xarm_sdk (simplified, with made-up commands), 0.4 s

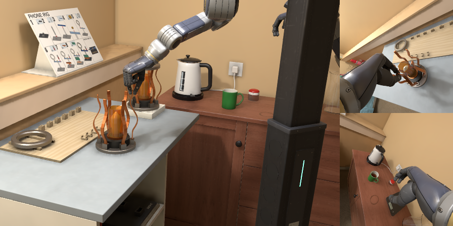R 404 -338 381, 20 1 -98, 98 0 20, 46, tips 15 16 124, 23 77 125, 6 77 125, -10 41 66, -21 39 59. L 261 444 221, 1 7 -100, -31 -95 -7, 0, tips 15 -38 124, 16 -53 126, 7 -45 64, -10 -42 57, -22 -41 52. Base. Camera -1107 981 637, 84 -43 -32, -44 -90 4
right.set_servo_cartesian([403.5, -338.3, 381.3, 168.6, -0.3, 89.9])
right.set_gripper_position(409)
right.move_thumb(15.0, 15.8, 124.2)
right.move_index(23.4, 76.7, 125.0)
right.move_middle(5.9, 77.2, 124.9)
right.move_ring(-9.8, 40.6, 65.7)
right.move_little(-21.0, 39.2, 59.3)
left.set_servo_cartesian([260.9, 443.5, 221.0, -176.2, 0.4, -18.0])
left.set_gripper_position(0)
left.move_thumb(15.4, -38.5, 124.4)
left.move_index(16.4, -52.8, 125.8)
left.move_middle(6.6, -44.6, 64.4)
left.move_ring(-9.8, -42.1, 57.4)
left.move_little(-21.7, -41.0, 52.0)
base.move(0.0, 0.0, 0.0)

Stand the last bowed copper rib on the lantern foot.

right.set_servo_cartesian([403.6, -338.1, 381.3, 168.6, -0.3, 89.9])
right.set_gripper_position(410)
right.move_thumb(14.7, 15.8, 124.1)
right.move_index(23.5, 77.3, 125.0)
right.move_middle(5.8, 76.6, 125.0)
right.move_ring(-9.8, 40.6, 65.8)
right.move_little(-20.7, 39.2, 59.3)
left.set_servo_cartesian([259.5, 442.9, 211.4, -176.2, 0.4, -18.0])
left.move_thumb(17.2, -47.0, 121.7)
left.move_index(17.7, -44.5, 123.2)
left.move_middle(6.6, -44.7, 64.4)
left.move_ring(-10.1, -41.6, 57.7)
left.move_little(-21.3, -41.1, 51.9)
base.move(0.0, -0.1, 0.0)
